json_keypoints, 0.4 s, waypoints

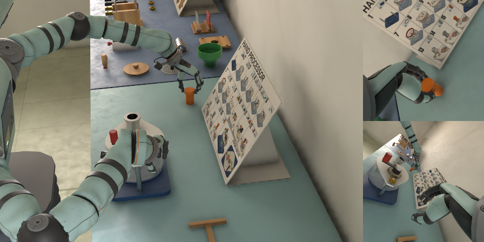R 470 -138 208, 13 23 -97, 48 84 26, 36, tips 12 15 105, 20 63 105, 5 64 106. L 629 463 55, 0 0 -100, -97 25 0, 32, tips 13 -16 104, 20 -61 105, 5 -61 105. Base. Camera 419 -1298 1082, 8 83 -55, 99 -12 -4
{"right": {"points": [454.3, -165.4, 323.5, 456.6, -161.8, 200.4, 483.4, -114.8, 215.0], "thumb": [12.4, 15.1, 104.7], "index": [20.0, 63.5, 105.2], "middle": [4.9, 64.0, 105.5]}, "left": {"points": [629.6, 462.9, 175.4, 603.9, 469.6, 55.5, 654.4, 456.6, 55.3], "thumb": [12.8, -16.0, 104.3], "index": [20.1, -60.9, 105.4], "middle": [5.5, -60.6, 105.2]}, "base": [0.0, 0.0, 0.000]}

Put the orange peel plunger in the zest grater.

{"right": {"points": [454.2, -165.8, 323.5, 456.5, -162.1, 200.3, 483.3, -114.9, 215.1], "thumb": [12.5, 14.9, 104.7], "index": [20.0, 62.9, 105.1], "middle": [4.9, 64.1, 105.5]}, "left": {"points": [629.4, 462.6, 207.2, 611.1, 467.4, 87.3, 646.9, 458.0, 87.1], "thumb": [13.7, -28.8, 102.3], "index": [19.3, -53.8, 104.3], "middle": [5.4, -53.6, 103.3]}, "base": [0.0, 0.1, 0.000]}
